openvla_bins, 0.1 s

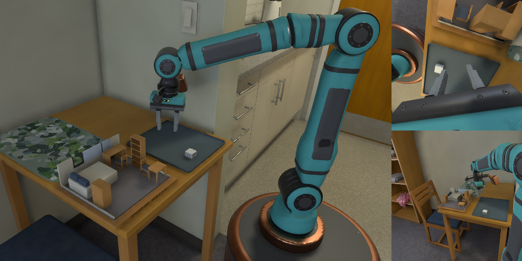R -97 -13 1082, -6 88 48, -99 -9 5, 46. Camera 1395, 5 -88 -48

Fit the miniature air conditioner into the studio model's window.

138 132 134 126 150 141 106
